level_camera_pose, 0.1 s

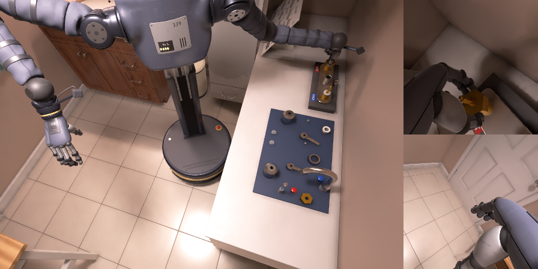R -495 689 351, 0 100 0, 21 0 -98, 96, tips 15 -12 123, 21 106 124, 4 106 125, -13 107 122, -28 104 102. L 605 916 917, 0 100 0, -53 0 -85, 36, tips 16 -21 124, 24 -71 126, 6 -72 125, -10 -43 56, -22 -42 51. Base. Camera 1011, -7 87 48, 100 8 0
R376672338500600500521500402096t500500500i500500500m500500500r500500500l500500500 L651729479500600500447500415036t500500500i500500500m500500500r500500500l500500500 B500500500

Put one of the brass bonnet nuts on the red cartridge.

L651729479500600500439500421021t500483496i499510498m499508498l501501501
